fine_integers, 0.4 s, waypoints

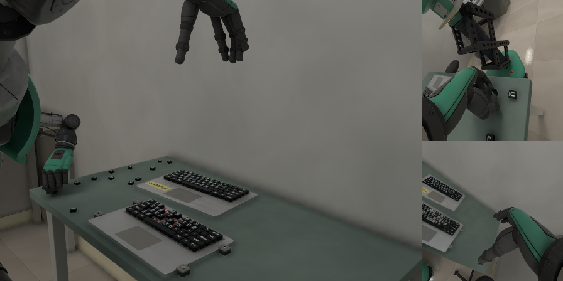R 418 -265 454, 0 0 -100, 100 0 0, 96, tips 15 -12 123, 21 106 124, 4 106 125, -13 107 122, -28 104 102. L 378 366 2, -1 -1 -100, 76 65 -2, 4, tips 17 -31 107, 18 -58 108, 6 -43 74, -10 -40 66, -22 -39 60. Base. Camera -89 -810 500, 67 69 -26, 72 -69 2
41806,-26471,45384,-22167,-22211,-29,9600,1494,-1202,12307,2112,10564,12424,394,10632,12533,-1255,10667,12163,-2815,10435,10223,37814,36584,171,-13141,-28466,215,434,1738,-3147,10690,1840,-5835,10826,592,-4326,7383,-1004,-4003,6603,-2151,-3915,5965,0,0,0

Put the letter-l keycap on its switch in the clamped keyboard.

41821,-26441,45391,-22213,-22209,-1,9600,1492,-1200,12307,2113,10562,12425,393,10631,12533,-1256,10666,12164,-2815,10434,10224,38421,34172,3150,-11321,-29240,225,18,1744,-3363,10543,1849,-5595,10679,593,-4331,7022,-1002,-4101,6237,-2063,-3969,5628,13,-15,-4
